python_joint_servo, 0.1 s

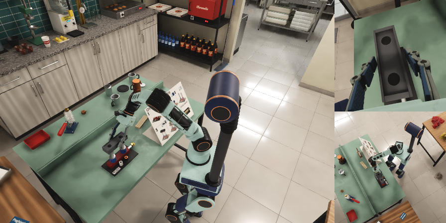R joints -27 36 -54 111 77 79 46, 532 71 183, 23 67 -71, 94 -33 0, 70. Torso joints 370. Base. Camera -18 810 1199, 22 -72 -66, -96 -30 1
arm.servo_j([-0.471, 0.627, -0.935, 1.936, 1.344, 1.378, 0.805])
arm.gripper.move(0.070)
torso.move(0.370)
base.move(0.000, 0.000, 0.000)

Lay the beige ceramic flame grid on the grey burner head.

arm.servo_j([-0.475, 0.618, -0.940, 1.933, 1.336, 1.379, 0.814])
